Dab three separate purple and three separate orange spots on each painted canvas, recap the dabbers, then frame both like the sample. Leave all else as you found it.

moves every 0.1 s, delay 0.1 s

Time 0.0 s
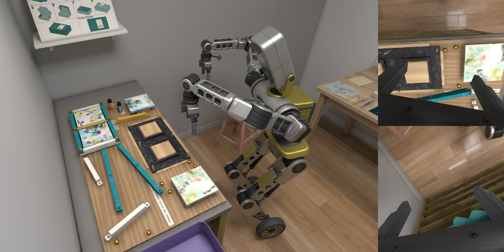C539 R522701621500600500522500402110e593649636 L499679468500600500522500402110e559636429

hold
R500498500 L500498500
R500491500e500491500 L500491500e500491500
R500483500e500482500 L500483500e500482500
R500477500e500478500 L500477500e500478500
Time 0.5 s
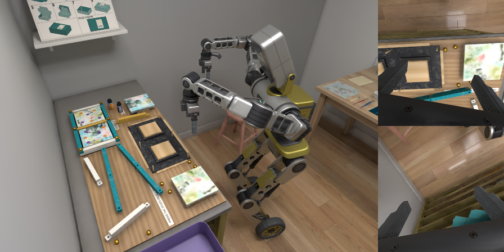C539 R522697621500600500522500402110e593646636 L499674468500600500522500402110e559632429

R500474500e500479500 L500474500e500478502
R500476500e500480500 L500477500e500479501
R500480500e500480500 L500480500e500480500
R500481500e500480500 L500481500e500480500
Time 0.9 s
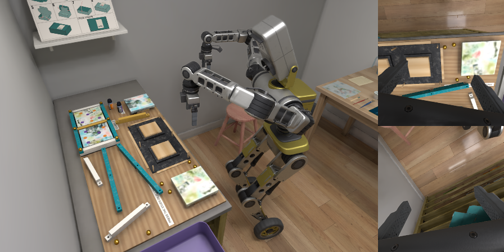C539 R522686621500600500522500402110e593636636 L499664468500600500522500402110e559622429

R500481500e500480500 L500481500e500480500
R500482500e500480500 L500481500e500481499
R500485500e500480500 L500485500e500482498
Re500487500 L500493500e500488498
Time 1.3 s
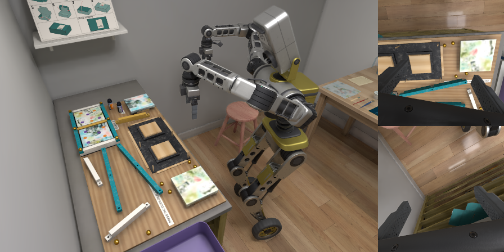C539 R522678621500600500522500402110e593627636 L499656468500600500522500402110e559614429

hold
R500500500
hold
hold
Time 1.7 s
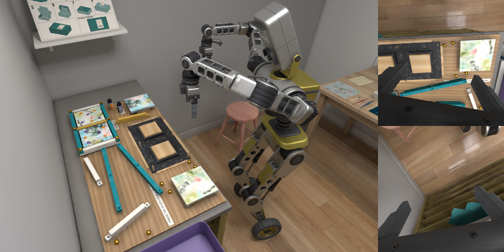C539 R522678621500600500522500402110e593626636 L499656468500600500522500402110e559613429

hold
B500500495
B500500485
B500500473
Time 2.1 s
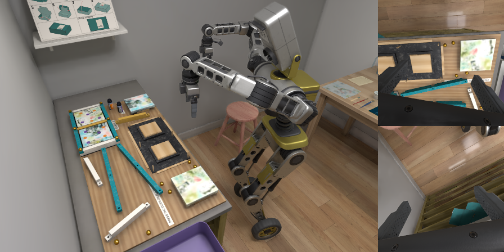C539 R524678623500600500520500402110e595626636 L498656470500600500520500402110e557613430

L500500501 B500500461
R501500501 L500500501 B500500450
L500500501 B500500441
B500500434
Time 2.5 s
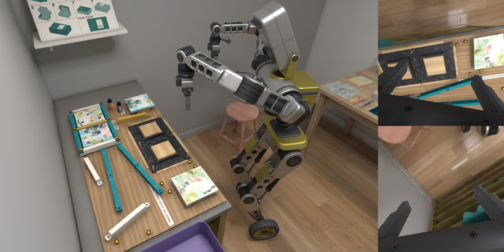C539 R541678635500600500505500400110e614626637 L493656488500600500505500400110e545613439

L500499501 B500500429
B500500426
R501500500 B500500425
L500500500 B500500426
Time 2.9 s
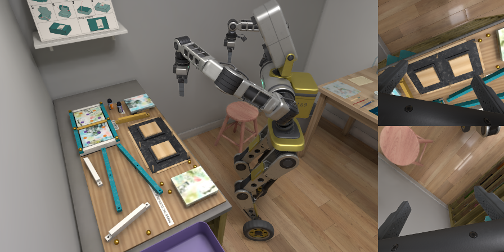C539 R570678648500600500483500401110e641626634 L490656516500600500483500401110e530613457

B500500429
B500500435
B500500442
B500500451
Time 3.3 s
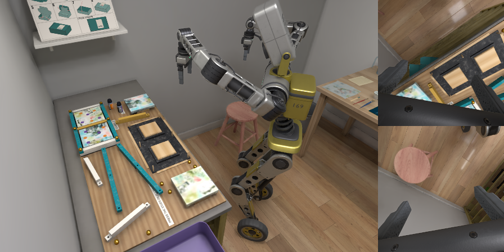C539 R598678654499600500463500407110e665626626 L493656541500600500463500407110e520613475

R499500500 L500500499 B500500461
B500500473
R499500500 B500500485
R498499500 L499500498 B502500496
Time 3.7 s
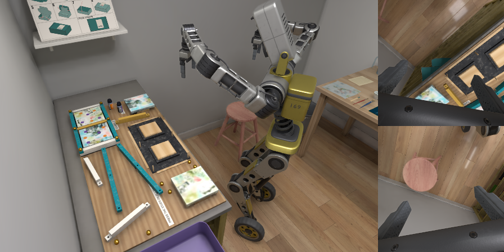C539 R611678655500600500455500411110e675626622 L496656552500600500455500411110e517613484

B510500501
R499500500 B521500501
B533500500
B544500500
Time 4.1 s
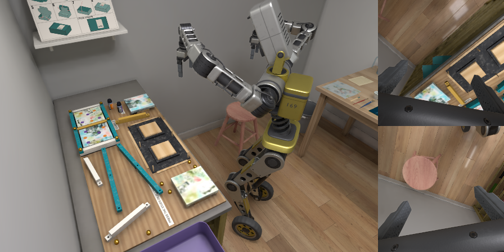C539 R603678659500600500455500411110e667626626 L488655555500600500455500411110e509613487

L499501501 B552500500
B558500500
B562500500
B564500500
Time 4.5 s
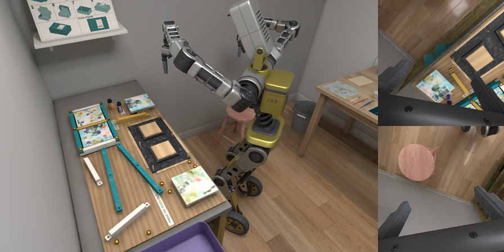C539 R580678670500600500455500411110e644626637 L466656566500600500455500411110e487613498

B564500500
B561500501
B555500501
B548500500
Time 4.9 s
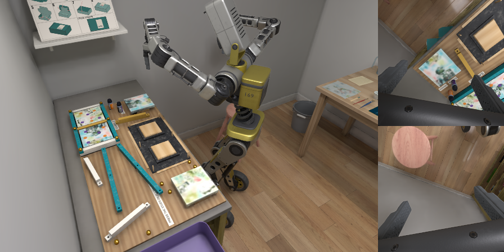C539 R556678682500600500455500410110e620626649 L441656578500600500455500410110e463613510

B539500500
B529500500
B517500500
B506500501
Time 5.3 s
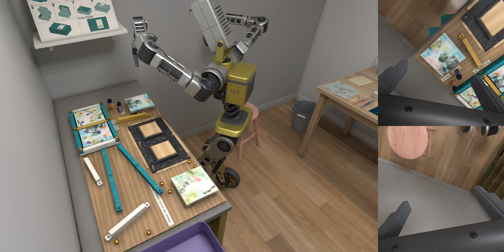C539 R543678688500600500455500410110e608626655 L429656584500600500455500411110e451613516

B500500507
B499500518
B500500531
R498500500 B501500543
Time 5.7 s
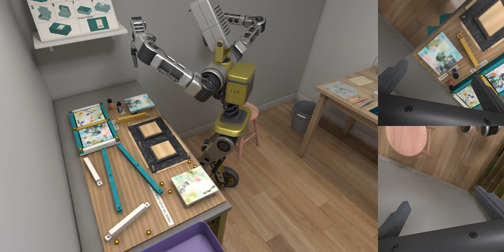C539 R537678688500600500460500408110e602626658 L428656578500600500460500408110e453613511

L499500499 B501500553
B500500561
L500500499 B500500567
R499500499 B500500572
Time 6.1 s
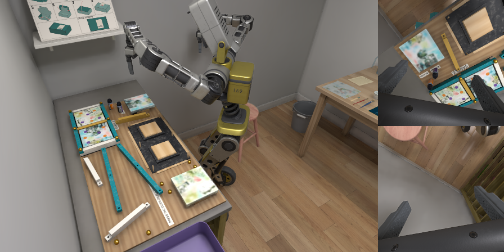C539 R511678683500600500477500403110e581627666 L424656555500600500477500403110e461613494

L500500499 B500500575
B500500576
B500500575
B500500571
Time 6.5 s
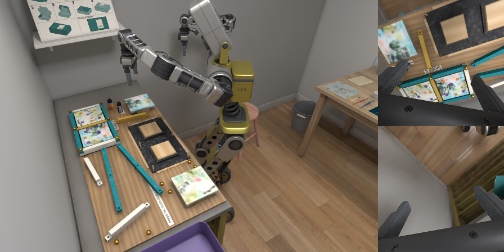C539 R480678671500600500501500400110e552627671 L426656526500600500501500400110e476613475

B500500565
B500500557
R501500501 L500500501 B500500549
B500500539
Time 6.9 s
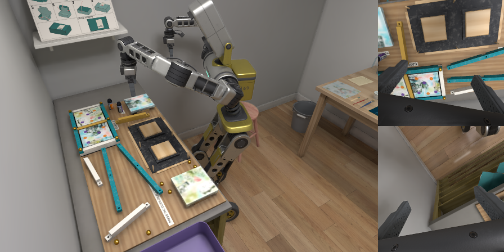C539 R459678657500600500519500402110e530627669 L432656504500600500519500402110e490613463

L500500501 B500500527
B500500514
R501500501 L500500502
hold
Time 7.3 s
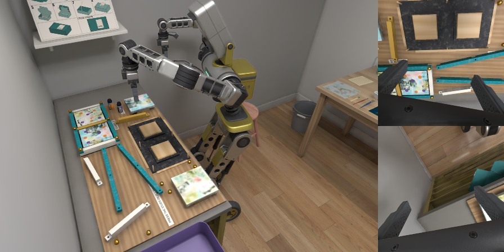C539 R454678652500600500524500403110e524626668 L434656498500600500524500403110e494613460

hold
hold
hold
R499500501
R497502502501501501500
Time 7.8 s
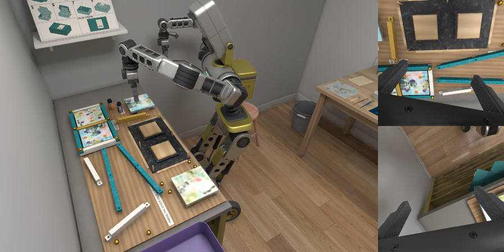C539 R454678652500600500524500403110e524626668 L434656499500600500524500403110e494613461

R494504504502501502500
R491506505503502504500
R488508508504502506500e499506502
R485509510504502507500e498508503
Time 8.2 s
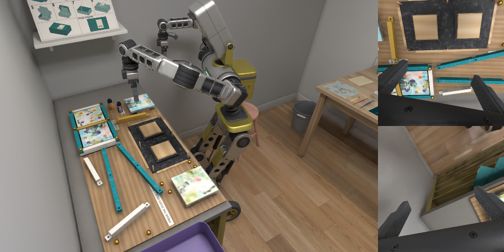C539 R451680654495600504521505402110e524628669 L434656499500600500524500403110e494613461

R482510511505503508500e496508503
R479511512506503509500e496508503
R475511513507503511500e495509503
R472511514508502513500e495510503
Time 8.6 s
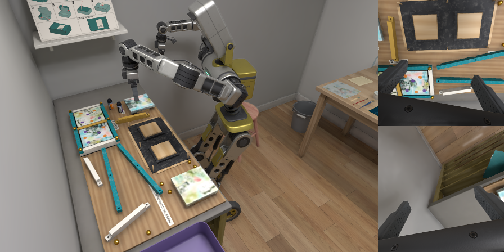C539 R442685659483598512516515402110e521632670 L434656499500600500524500403110e494613461

R470511512508501514500e494511503
R468510510508500516500e495512503
R465508508507499517500e492511502
R463506504507497518500e491512502
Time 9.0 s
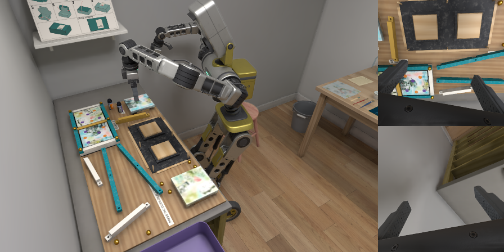C539 R429689664462589523510529405110e518637671 L434656499500600500524500403110e494613461

R462504499507495519500e491513502
R461502492507492519500e490514502
R461501485506489520500e489514501
R462499477505487520500e487514500
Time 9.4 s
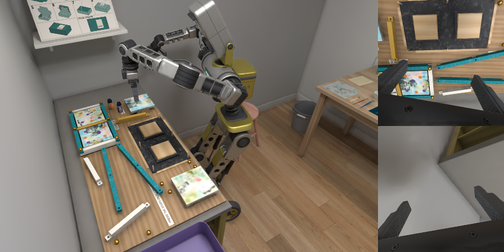C539 R412691662436572526509541409110e513643672 L434656499500600500524500403110e494613461

R463497468504484520500e487515500
R463494459502480520500
R464492450501477520500
R464488442500475520500
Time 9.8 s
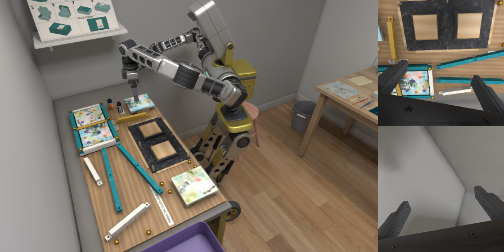C539 R395689646413548508519549415110e506650671 L434656499500600500524500403110e494613461

R464485435500472520500
R466482429500469519500e467522490
R471481426501468517500e463519485
R478484425503467515500
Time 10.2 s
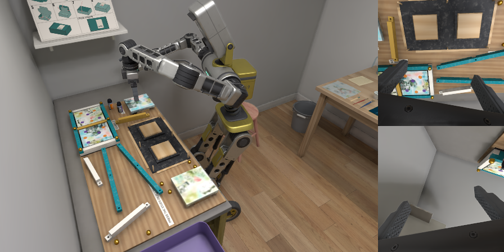C539 R381682617408522468539557427110e492659666 L434656499500600500524500403110e494613461

R487492425506467511500e460513477
R495501428509468507500e461511474
R502510432512469503500e463507472
R507518439516470500500e466506470
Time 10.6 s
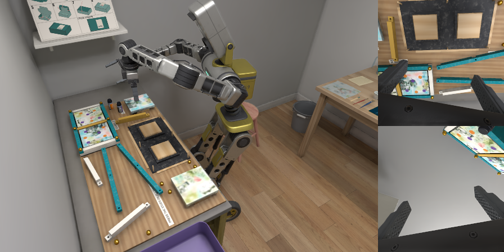C539 R376681584432516429559570459110e475664655 L434656499500600500524500403110e494613461

R510523448519472498500e467501468
R511528457522475496500e470497467
R512530467524478495500e473495467
R511530478525482493500e476494467
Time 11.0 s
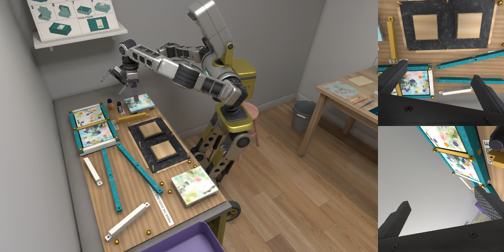C539 R381691563465542416569572508110e462663640 L434656499500600500524500403110e494613461

R509527487526485493500e479492467
R507524495527488493500e480490466
R505519502527492493500e485490469
R504514508527495494500e487489471
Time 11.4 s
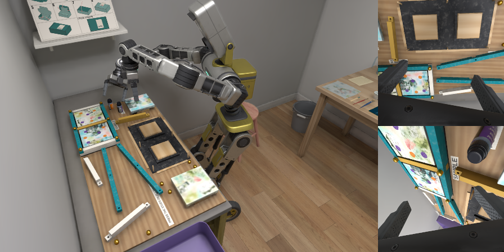C539 R384703558488575435570553548110e454659626 L434656499500600500524500403110e494613461

R503509511525497494500e489488472
R501503513523499495500e490488473
R500499514522500496500e494490475
R501496514520501497500e495490479
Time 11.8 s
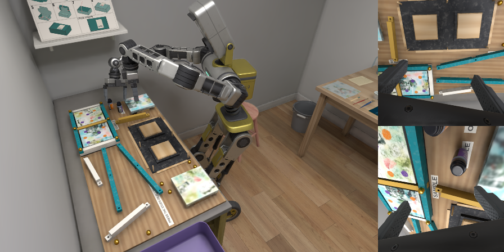C539 R385706563497594467571526565110e450655614 L434656499500600500524500403110e494613461

R501494513517502498500e495492482
R501493511515502498500e497493483
R501494509512502498500e498494485
R500494507510502499500e500496489
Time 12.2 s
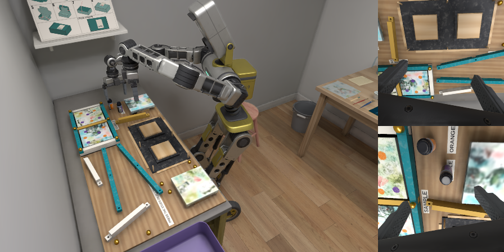C539 R385703569500600491574506567110e449651607 L434656499500600500524500403110e494613461

R500495505507502500500
R501497503
R500500502501500500500
hold
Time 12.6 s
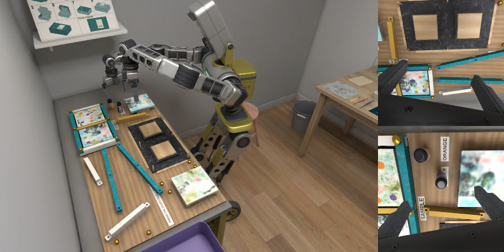C539 R386701570500600500575501566110e449650605 L434656499500600500524500403110e494613461

R500500499
hold
R500500500500500500460
R500503500500500500460
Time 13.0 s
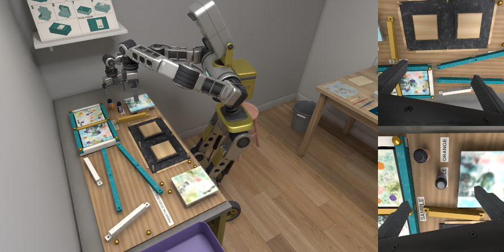C539 R386701571500600500575500566109e449650605 L434656499500600500524500403110e494613461

R500506500500500500460
R500512501500500500480
R500518501
R500521501
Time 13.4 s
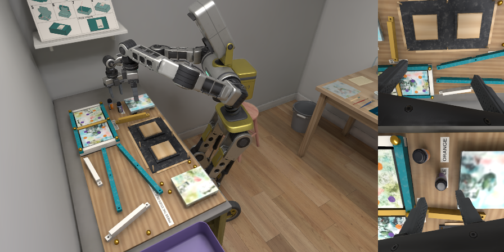C539 R385705571500600500575500566050e449653606 L434656499500600500524500403110e494613461

R499521501
R499520501
R500519500500500499500
R500518500
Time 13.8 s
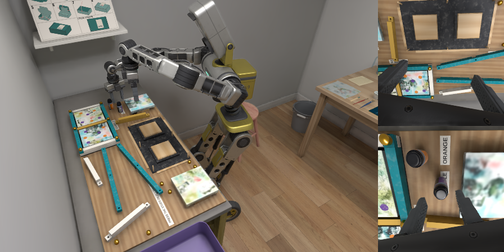C539 R385715571500600500575500566050e449657605 L434656499500600500524500403110e494613461

R500516500
R500512500
R500508500
R500504500
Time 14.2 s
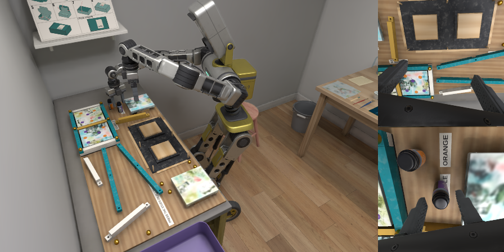C539 R385721571501600500575499566050e449660604 L434656499500600500524500403110e494613461

hold
R500500500500500501460
R500500500500500501460
R500500500500500500465
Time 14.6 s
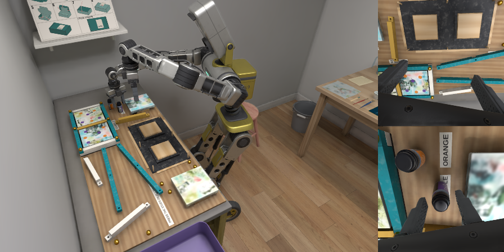C539 R385721571500600500575500566027e449660604 L434656499500600500524500403110e494613461

R500500500
hold
hold
R500494500 L501501502503498501460
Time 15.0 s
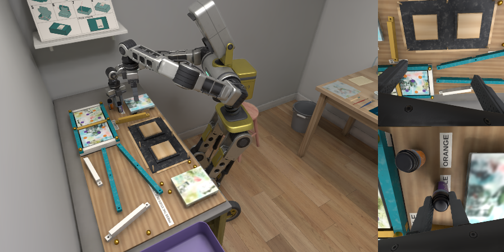C539 R385721571500600500575500566027e449660604 L434656499500600500524500403110e494613461

R500486500 L503503504506495501460
R500473500 L506507506511491501460
R502465499499500500500 L507509509516488502476
R508464496495499499500 L508510511520485502500
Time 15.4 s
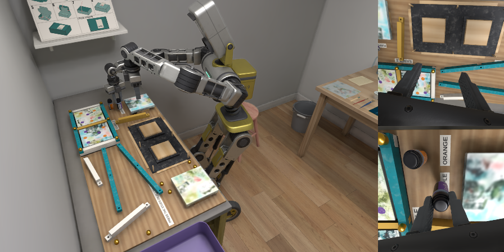C539 R386711571500600499575500566027e449655606 L436658502496599516535516408050e497616453

R516469491489496497500 L509511513522484501500
R525477486482493496500 L510511514523484499500
R533482483477492496500 L510510513524484498500e518518470
R537484481474491496500 L510509512524485497500
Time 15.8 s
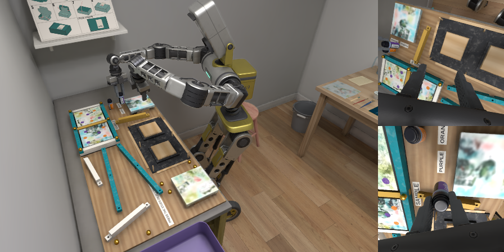C539 R396700566506597476569514571027e452654620 L440663507489588547556544430050e504623439

R539484480473491497500 L510509512524486495500
R539484480472492498500 L509509512524487494500
R538483481472492498500 L510509512524488493500
R538482481472492499500 L510509511525489492500
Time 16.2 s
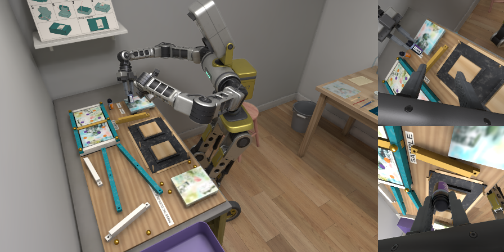C539 R413693557514579440561541568027e459661636 L445667513483567572572559463050e511634429

R538482481472493500500 L510508510525490492500
R538482482471494501500 L510508510525491491500
R537481483471494501500 L510507510525492490500e514530489
R537481483471495502500 L510508510525494489500e511532492
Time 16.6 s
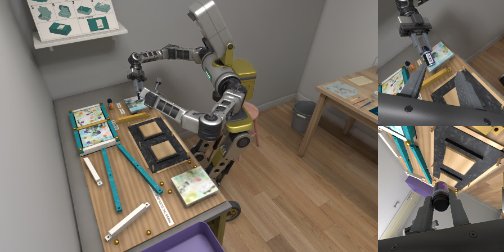C539 R430684550521548415554567551027e469669647 L449671517478538590583556497050e518648423

R537481483472496503500 L511508509525495489500e511536495
R536481485473497502500 L510507508524497490500
R532482487475498502500 L508505506521498491500
R523487491481500502500 L506504505515499493500
